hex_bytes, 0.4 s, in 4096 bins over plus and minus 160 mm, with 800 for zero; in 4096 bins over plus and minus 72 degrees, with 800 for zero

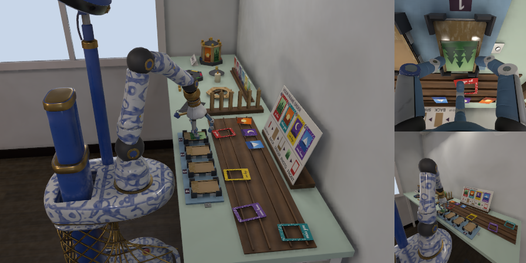R 16 849 1393, 20 98 2, 38 -10 92, 64, tips 0 -40 146, 35 20 146, -34 20 147. Base. Camera 895, 0 52 85, 100 0 0

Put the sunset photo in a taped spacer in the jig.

7758B37218037EF81085E8007DA80181E80B8017D481E800800800800
